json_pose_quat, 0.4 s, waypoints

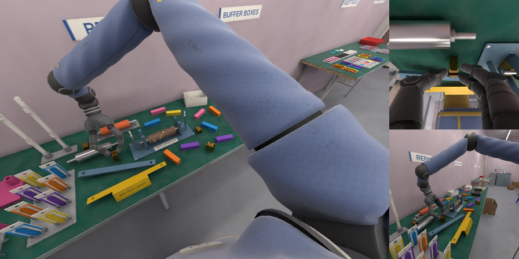R 659 176 817, -51 -10 -85, 13 -99 4, 26, tips 0 -25 176, 15 24 178, -15 24 178. Base. Camera 134 -30 1370, 66 -26 -71, -36 -93 0
{"arm": {"position": [0.659, 0.176, 0.817], "rotation": [0.038, 0.961, 0.055, -0.268], "gripper": 0.026, "thumb": [0.000, -0.025, 0.176], "index": [0.015, 0.024, 0.178], "middle": [-0.015, 0.024, 0.178]}, "base": [0.000, 0.000, 0.000]}

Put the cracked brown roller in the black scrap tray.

{"arm": {"position": [0.661, 0.163, 0.918], "rotation": [0.048, 0.966, 0.017, -0.253], "gripper": 0.027, "index": [0.015, 0.023, 0.178]}}
